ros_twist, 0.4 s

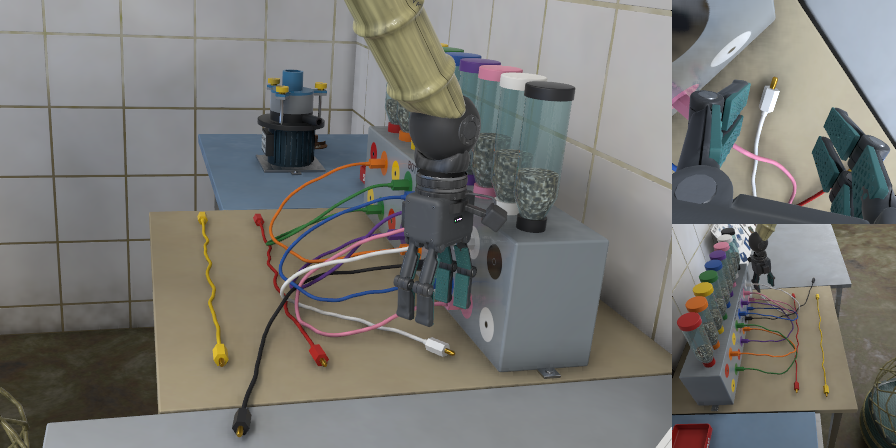R 781 -479 81, 2 -5 -100, -88 -48 0, 70. Base. Camera 327 -1335 503, 32 89 -32, 94 -33 5

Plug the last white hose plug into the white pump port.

twist: {linear: {x: -0.028, y: 0.051, z: -0.096}, angular: {x: 0.00, y: 0.00, z: -0.01}}
gripper: {position: 0.070}
cmd_vel: {linear: {x: 0.000, y: 0.000}, angular: {z: 0.000}}
